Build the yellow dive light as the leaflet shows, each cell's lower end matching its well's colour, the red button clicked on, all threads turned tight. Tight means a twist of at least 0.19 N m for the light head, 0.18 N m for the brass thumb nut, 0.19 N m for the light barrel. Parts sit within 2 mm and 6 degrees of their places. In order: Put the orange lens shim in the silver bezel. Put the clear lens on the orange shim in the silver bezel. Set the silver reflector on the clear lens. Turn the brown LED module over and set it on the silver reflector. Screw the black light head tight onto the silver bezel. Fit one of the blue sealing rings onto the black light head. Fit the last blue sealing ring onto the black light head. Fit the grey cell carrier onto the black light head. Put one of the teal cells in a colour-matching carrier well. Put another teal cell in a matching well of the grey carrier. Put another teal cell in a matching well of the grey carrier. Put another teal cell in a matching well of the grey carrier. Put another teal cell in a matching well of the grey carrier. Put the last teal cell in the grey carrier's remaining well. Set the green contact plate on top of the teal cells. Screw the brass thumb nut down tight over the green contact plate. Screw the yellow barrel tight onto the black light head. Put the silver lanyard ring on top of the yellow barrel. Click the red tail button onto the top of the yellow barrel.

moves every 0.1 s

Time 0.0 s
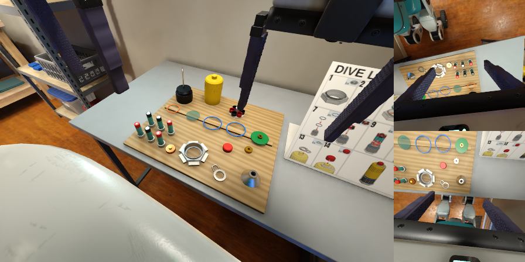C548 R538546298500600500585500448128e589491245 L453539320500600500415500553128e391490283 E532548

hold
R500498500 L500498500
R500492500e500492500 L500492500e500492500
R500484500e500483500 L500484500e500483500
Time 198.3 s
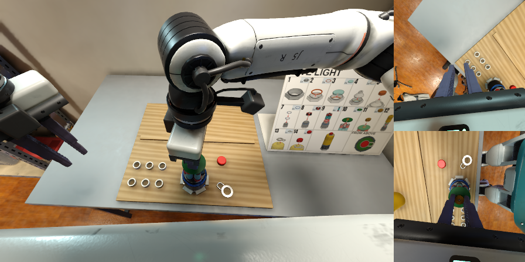C555 R500590291500600500471500404023e573527307 L433579288499600500560500580025e371510247 E498555

R500500500500553500500
R500500500500553500500
R500500500500553500500
R500500500500553500500
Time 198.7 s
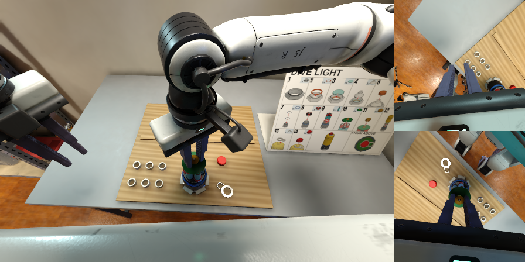C555 R500590291500600500410500456023e573525307 L433579288499600500560500580025e371510247 E498555

R500500500500553500500e500489498
R500500500500553500500
R500500500500553500500
R500500500500553500500
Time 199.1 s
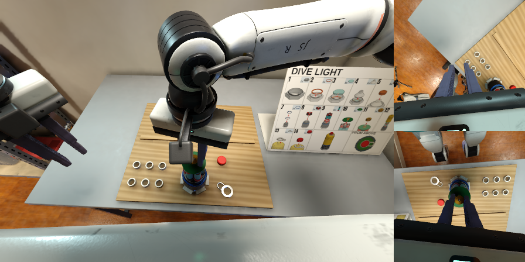C555 R500590291500600500406500535023e574520306 L434579288499600500560500580025e371510247 E498555

R500500500500551500500
R500500500500540500500
R500500500500527500511
R500500500500514500500
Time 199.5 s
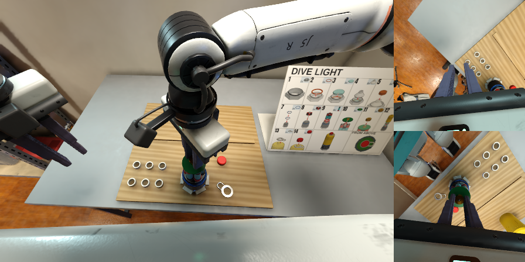C555 R500590291500600500444500583023e574518306 L433579288499600500560500580025e371510247 E498555

hold
hold
R500500500500496500500
R500500500500477500500
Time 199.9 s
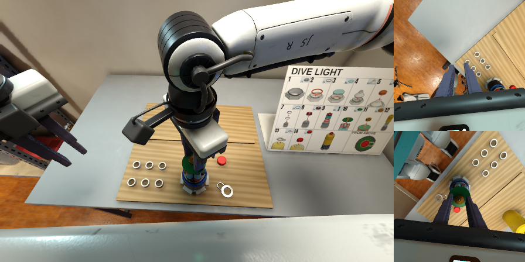C555 R500590291500600500445500584034e574517306 L433579288499600500560500580025e371510247 E498555

R500500500500457500500
R500500500500449500500
R500500500500447500500
R500500500500447500500
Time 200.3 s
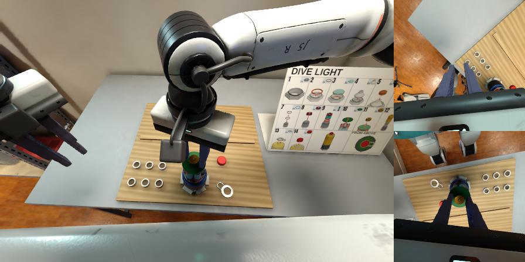C555 R500590291500600500403500526034e573521306 L433579288499600500560500580025e371510247 E498555

R500500500500447500500
R500500500500447500500
R500500500500447500500
R500500500500447501500
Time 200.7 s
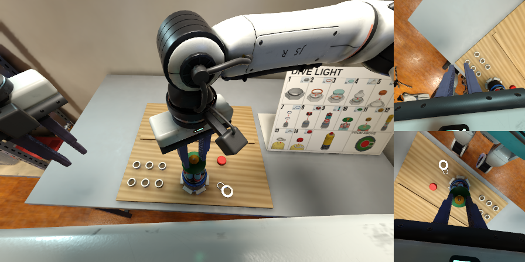C555 R500590291500600500415500447034e573524307 L433579288499600500560500580025e371510247 E498555

R500501500500447500500
R500500501501447500500
R500500501500447500500
R501500500500447500500
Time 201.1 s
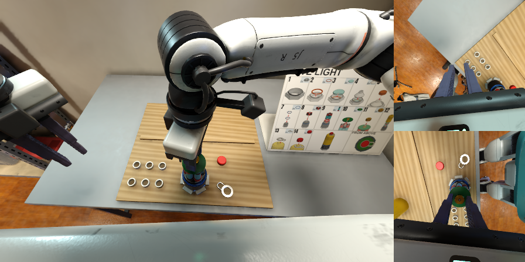C555 R500590291500600500481500402034e573528307 L434579288499600500560500580025e371510247 E498555

R500500500500447500500
R499500500500447500500
R499500500500447500500
R500500500500447500500e500501500
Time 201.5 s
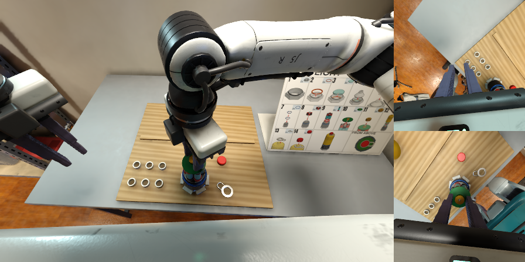C555 R500590291500600500558500419034e573530308 L434579288499600500560500580025e371510247 E498555

R500500500500447500500
R500500500500447500500
R500500500500447500500
R500500500500447500500
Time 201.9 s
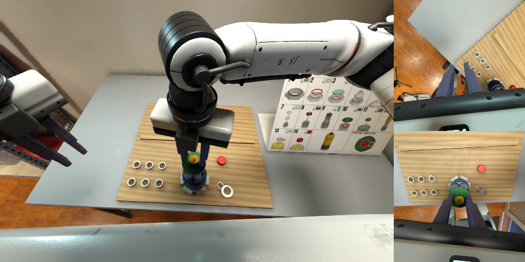C555 R500590291500600500599500487034e573532308 L433579288499600500560500580025e371510247 E498555

R500500500501447500500
R500500500501447500500
R500500500500447500500
R500500500500447500500
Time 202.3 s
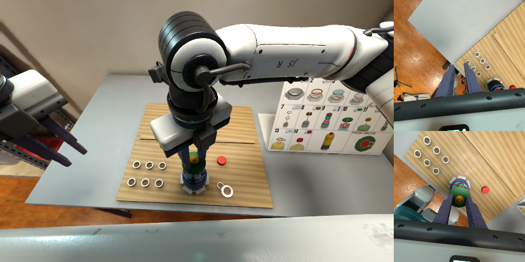C555 R500590291500600500577500564034e573534308 L433579288499600500560500580025e371510247 E498555

R500500500500449500500
R500500500500460500500
R500500500501473500500
R500501500501486500500
